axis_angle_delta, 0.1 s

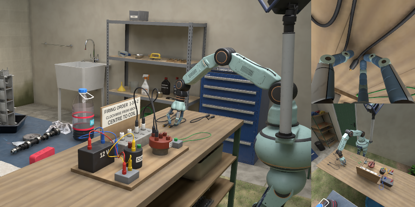R 623 -46 860, 8 19 -98, -100 -4 -9, 20, tips 0 -34 147, 9 5 147, -8 5 146. Base. Camera -277 1820 1491, 48 -85 -24, -87 -50 3

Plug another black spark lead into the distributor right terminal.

position: 0.0 0.1 -0.4; gripper: 1.0; thumb: 0.0 0.5 0.0; index: -0.5 -0.3 -0.1; middle: 0.4 -0.2 0.0
base: 0.0 0.0 0.0
